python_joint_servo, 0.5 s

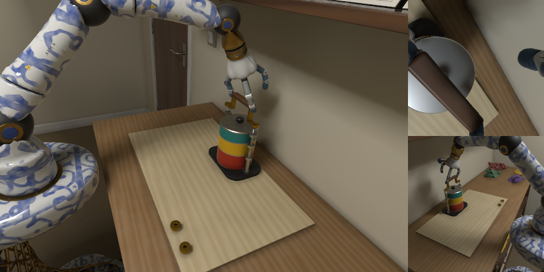R joints -18 39 -41 70 36 54 36, 717 -49 275, 47 -1 -89, 43 -87 23, 113, tips 0 -71 146, 47 27 147, -58 34 147. Torso joints 580. Base. Camera 242 -639 589, 39 74 -54, 90 -44 5
arm.servo_j([-0.320, 0.687, -0.715, 1.214, 0.631, 0.940, 0.624])
arm.gripper.move(0.113)
arm.move_thumb(0.000, -0.071, 0.146)
arm.move_index(0.047, 0.027, 0.147)
arm.move_middle(-0.058, 0.034, 0.147)
torso.move(0.580)
base.move(0.000, 0.000, 0.000)

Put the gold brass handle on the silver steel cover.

arm.servo_j([-0.333, 0.673, -0.718, 1.257, 0.635, 0.898, 0.624])
arm.gripper.move(0.095)
arm.move_thumb(0.001, -0.063, 0.148)
arm.move_index(0.044, 0.026, 0.148)
arm.move_middle(-0.048, 0.024, 0.148)
